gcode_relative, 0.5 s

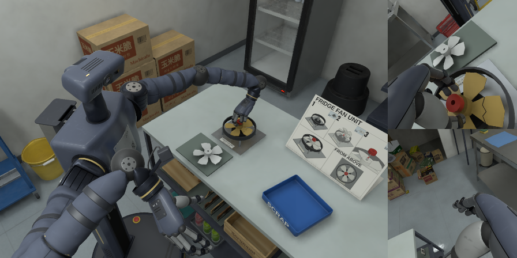R 469 -302 1320, 67 35 -66, 33 -93 -16, 96, tips 15 -12 123, 21 106 124, 4 106 125, -13 107 122, -28 104 102. L 479 521 905, 0 0 -100, 58 82 0, 39, tips 14 -19 124, 24 -74 125, 6 -74 125, -10 -40 66, -21 -40 59. Base. Camera 551 -647 1961, -19 70 -69, 97 23 -4

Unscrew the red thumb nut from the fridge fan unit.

T2 G91 G1 X0.2 Y0.2 Z-0.4 A0.2 B-0.2 C1.8 S22.3
T2 M100 (thumb) -0.3 -5.4 0.1
T2 M100 (index) 0.0 8.2 0.0
T2 M100 (middle) 0.0 6.6 0.0
